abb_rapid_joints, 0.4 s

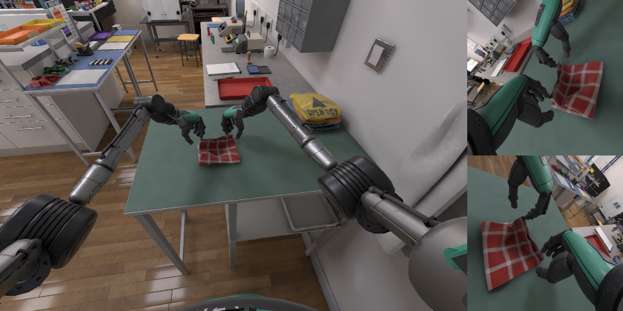R joints 53 11 -31 56 48 -64 -28, 645 -87 959, 2 2 -100, 72 69 3, 32, tips 15 23 124, 21 70 125, 4 70 125, -13 71 122, -28 73 109. L joints 51 11 -34 61 49 -63 -25, 631 53 964, 5 -4 -100, -69 72 -6, 29, tips 15 -25 124, 21 -69 125, 4 -69 125, -13 -70 122, -27 -72 109. Torso joints 364. Base. Head -8 45. Camera 92 -11 1423, 68 -10 -73, -14 -99 0
T_ROB_R: MoveAbsJ [52.7,10.9,-31.1,55.6,47.7,-64.0,-28.0], vmax, fine, tool0;
T_ROB_R: g_MoveTo 31.9;
T_ROB_R: Set_thumb [14.9,23.3,124.3];
T_ROB_R: Set_index [21.1,70.3,125.4];
T_ROB_R: Set_middle [4.1,70.1,125.1];
T_ROB_R: Set_ring [-12.8,71.1,121.9];
T_ROB_R: Set_little [-28.0,72.5,109.4];
T_ROB_L: MoveAbsJ [50.8,11.0,-33.9,61.1,48.6,-63.0,-25.3], vmax, fine, tool0;
T_ROB_L: g_MoveTo 29.2;
T_ROB_L: Set_thumb [14.6,-24.8,124.3];
T_ROB_L: Set_index [20.9,-69.2,125.2];
T_ROB_L: Set_middle [3.7,-68.8,124.9];
T_ROB_L: Set_ring [-12.8,-69.5,121.7];
T_ROB_L: Set_little [-27.1,-71.8,109.4];
Set_torso [364.5];
Set_base [0.0,0.0,0.0];
Set_head [-8.0,45.0];

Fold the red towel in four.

T_ROB_R: MoveAbsJ [49.3,14.7,-29.4,65.5,46.7,-65.5,-23.0], vmax, fine, tool0;
T_ROB_R: g_MoveTo 41.3;
T_ROB_R: Set_thumb [14.9,17.6,124.2];
T_ROB_R: Set_index [21.1,76.1,125.4];
T_ROB_R: Set_middle [4.1,76.1,125.6];
T_ROB_R: Set_ring [-12.8,77.1,121.9];
T_ROB_R: Set_little [-27.0,79.4,109.4];
T_ROB_L: MoveAbsJ [45.5,16.5,-29.4,71.1,53.1,-61.4,-27.8], vmax, fine, tool0;
T_ROB_L: g_MoveTo 33.4;
T_ROB_L: Set_thumb [14.6,-22.6,124.3];
T_ROB_L: Set_index [20.9,-71.3,125.2];
T_ROB_L: Set_middle [3.7,-71.0,124.9];
T_ROB_L: Set_ring [-12.8,-71.8,121.7];
T_ROB_L: Set_little [-27.1,-74.0,109.4];
Set_base [0.1,0.0,0.0];
